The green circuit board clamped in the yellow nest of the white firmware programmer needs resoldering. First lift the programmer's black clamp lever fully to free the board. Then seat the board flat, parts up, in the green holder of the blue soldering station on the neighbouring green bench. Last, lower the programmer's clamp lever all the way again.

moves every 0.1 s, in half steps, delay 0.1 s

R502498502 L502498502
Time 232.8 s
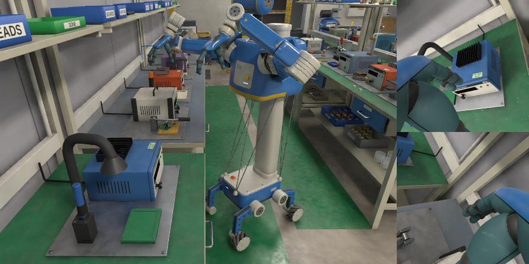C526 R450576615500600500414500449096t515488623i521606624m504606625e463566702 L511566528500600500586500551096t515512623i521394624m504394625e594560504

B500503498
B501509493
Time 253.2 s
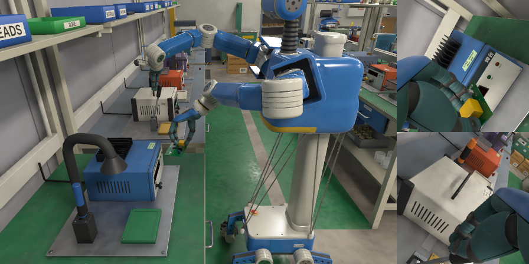C526 R440604593486599500502500600000t515541624i521551626m504550625e510545620 L481622471489597477598507483019t515471624i522437625m504436625e558555409

L494510386498490498500
L493514388498488498500
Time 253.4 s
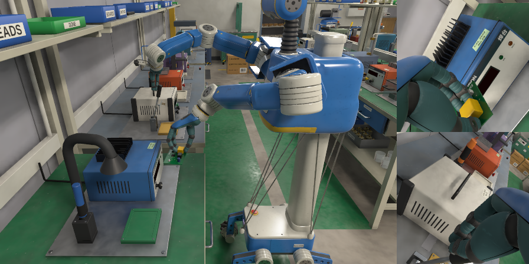C526 R440604593486599500502500600000t515541624i522551626m504549625e510545620 L481623462490597477599507486019t515471624i522437625m504436625e563553409

L489516388500488498500
L485524387500486498500
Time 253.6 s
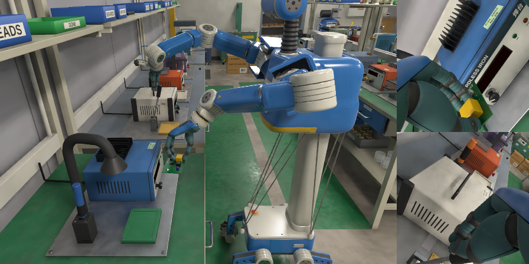C526 R440604593486599500502500600000t515541624i522551626m504549625e510545620 L480625448492597476599506491019t515471624i522437625m504436625e571551408

L479530392498486498500
L472538399498490498500
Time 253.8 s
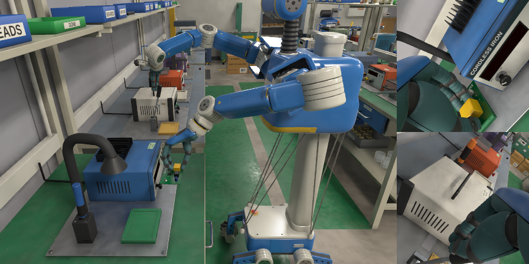C526 R440604593486599500502500600000t515541624i522551626m504549625e510545620 L479627440494597476600505494019t515471624i522437625m504436625e572550408

L465548408
L458556427
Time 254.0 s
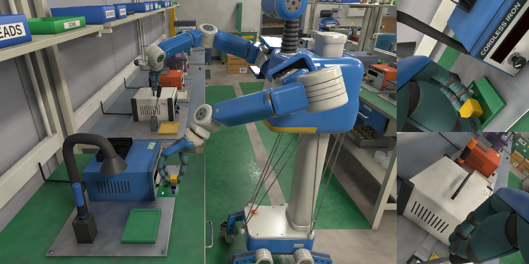C526 R440604593486599500502500600000t515541624i522551626m504549625e510545620 L475632427496597475600504498019t515471624i522437625m504436625e571552407

L451556452e448532501
L450554475
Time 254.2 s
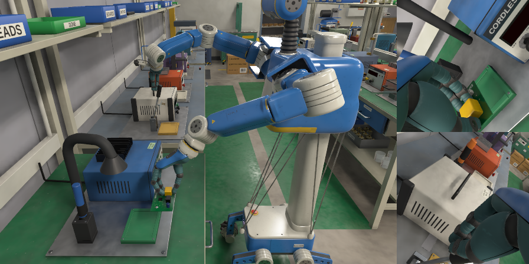C526 R440604593486599500502500600000t515541624i522551626m504549625e510545620 L471638420496597475600504498019t515471624i522437625m504436625e567556407

Rt500503499 L455544492
L466538503
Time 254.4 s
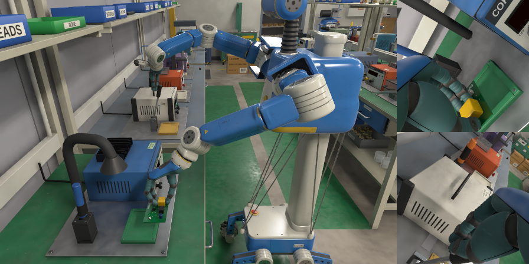C526 R440604593486599500502500600000t515541624i522551626m504549625e510545620 L467643418496597475600504498019t515471624i522437625m504436625e564557408

L475526507
Rt501503499 L487512506
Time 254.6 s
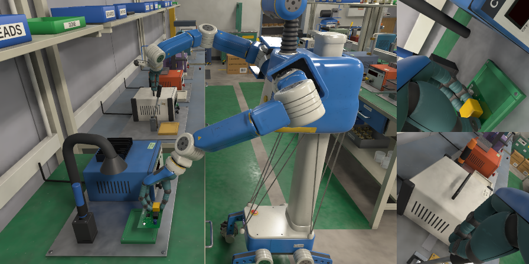C526 R440605593486599500502500600000t515541624i522551626m504549625e510545620 L462648418496597475600504498019t515471624i522437625m504436625e558561408

hold
L502496502
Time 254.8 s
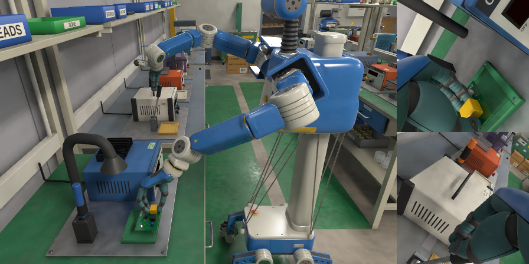C526 R440605593486599500502500600000t515541624i522551626m504549625e510545620 L461649418496597475600504498019t515471624i522437625m504436625e557562408

hold
Rt501504499
hold
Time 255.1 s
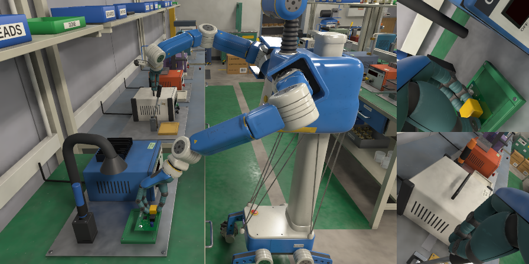C526 R440604593486599500502500600000t515541624i522551626m504549625e510545620 L461649418495597475600504498019t515471624i522437625m504436625e557562408

R503498504
R503498506 L503496506
Rt500503499
hold
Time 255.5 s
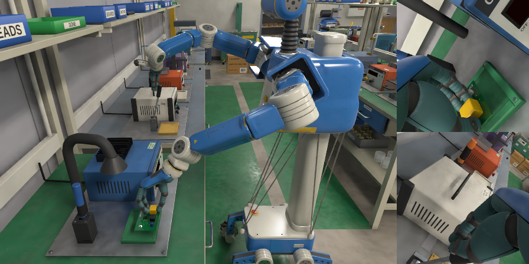C526 R440604593486599500502500600000t515541624i522551626m504549625e510545620 L461649418495597475600504498019t515471624i522437625m504436625e557562408

R503498504
hold
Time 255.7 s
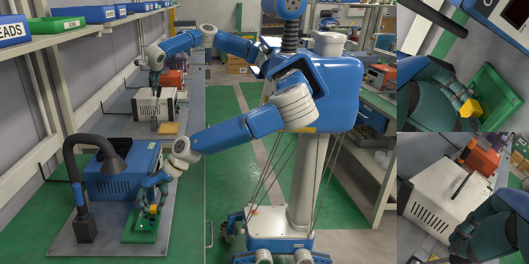C526 R440605594486599500502500600000t515541624i522551626m504549625e510545620 L461649418495597475600504498019t515471624i522437625m504436625e557562408

hold
R502498502 L491502505
L481510511
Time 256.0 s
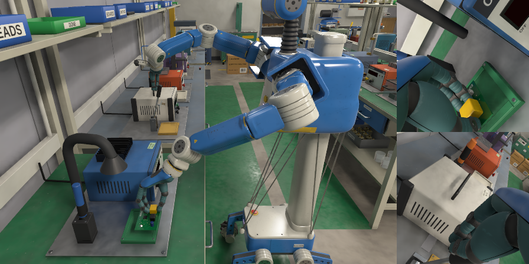C526 R440605594486599500502500600000t515541624i522551626m504549625e510545620 L461649418495597475600504498019t515471624i522437625m504436625e557562408

L474520514
L475526511
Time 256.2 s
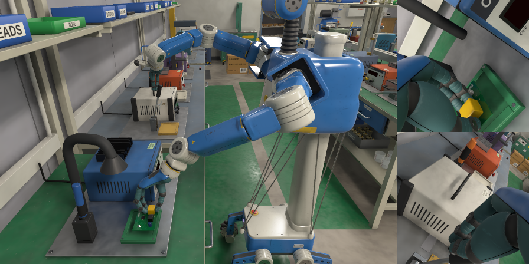C526 R440605594486599500502500600000t515541624i522551626m504549625e510545620 L458651419495597475600504498019t515471624i522437625m504436625e555564409

Rt501503499 L483526508
L493520505
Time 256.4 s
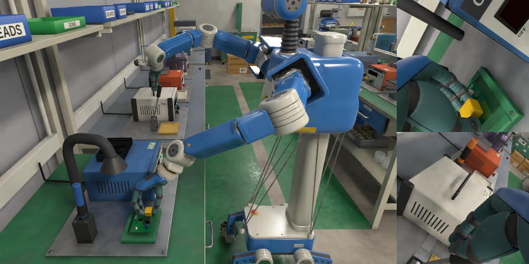C526 R440605594486599500502500600000t515541624i522551626m504549625e510545620 L455655420496597475600504498019t515471624i522437625m504436625e551567410

L500512502
L502506502
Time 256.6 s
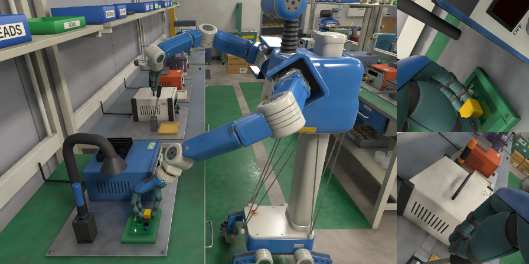C526 R440605593486599500502500600000t515541624i522551626m504549625e510545620 L455657421496597475600504498019t515471624i522437625m504436625e551568410

Rt501504499 L502502502
hold
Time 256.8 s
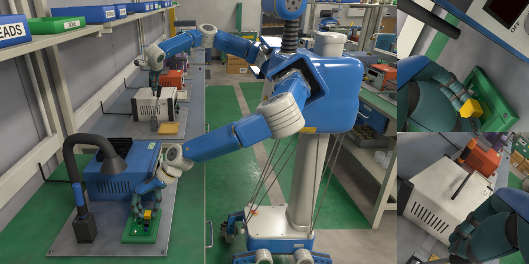C526 R440605594486599500502500600000t515541624i522551626m504549625e510545620 L455657421495597474600504498019t515471624i521437625m504436625e550569410

hold
hold
Rt500503499
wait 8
L502496502
hold
Rt501503499
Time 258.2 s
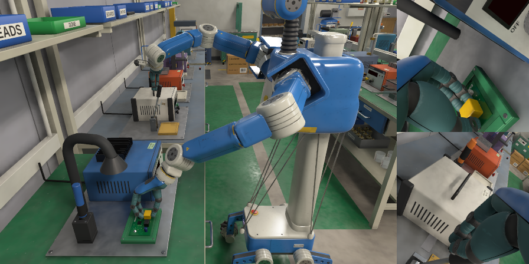C526 R440605594486599500502500600000t515541624i522551626m504549625e510545620 L455657421495597475600504498019t515471624i521437625m504436625e550569410

hold
Lt501491498i499504499m500503499
Lt500497500i500501500m500501500
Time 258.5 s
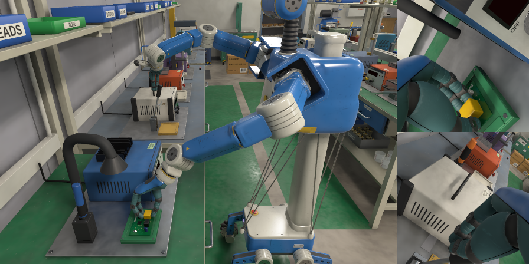C526 R440605594486599500502500600000t515541624i522551626m504549625e510545620 L455657421495597475600504498019t515471624i521437625m504436625e550568410

Rt501504499 Lt500501500i500499500m500499500
Lt500504500i500496500m500496500
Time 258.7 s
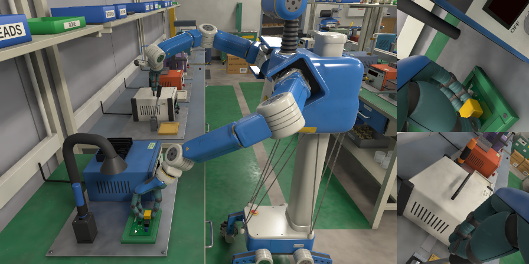C526 R440605594486599500502500600000t515541624i522551626m504549625e510545620 L455657421495597475600504498020t515471625i521437625m504436626e551568410

Lt500506500i500494500m500494500
Rt501503499 Lt500506500i500492500m500493500
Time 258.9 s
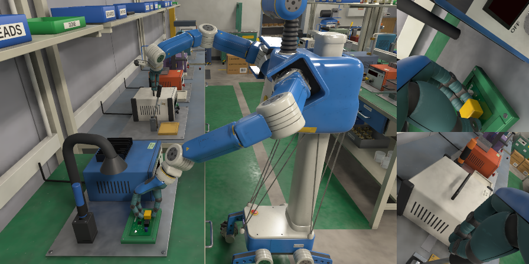C526 R440605594486599500502500600000t515541624i522551626m504549625e510545620 L455657421495597475600504498024t515473625i521434625m504434625e551568410

Rt500502499 Lt500504500i500495500m500496500
Lt500501500
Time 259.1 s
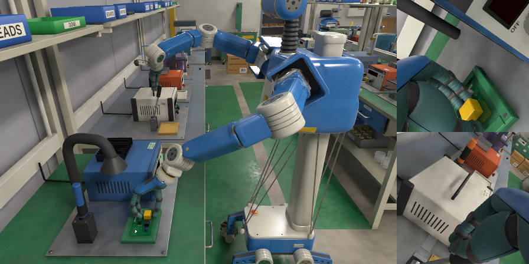C526 R440605594486599500502500600000t515541624i522551626m504549625e510545620 L455657421495597475600504498031t515476625i521431625m504430626e551568410

Rt500503499
hold
Rt501504499
L505488503
